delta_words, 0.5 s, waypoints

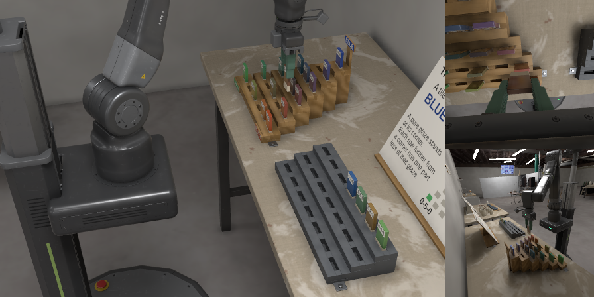R 152 797 1429, 0 100 -1, 20 -1 -98, 35. Base. Camera 1802, -2 59 80, 100 3 0

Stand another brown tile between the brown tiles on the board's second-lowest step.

R left 17 down 60 away 51 tipaway 0 close 35 B500500500
